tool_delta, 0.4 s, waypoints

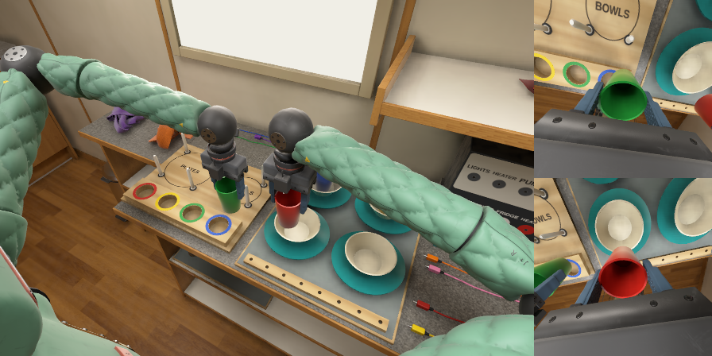R 37 559 497, 0 100 0, 87 0 -49, 67. L -121 600 585, 1 100 0, 87 -1 -49, 67. Base. Camera 765, -2 69 72, 100 3 0

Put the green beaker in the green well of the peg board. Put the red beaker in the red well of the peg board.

R466364501500500500496 L464381525500500500496 B500500500
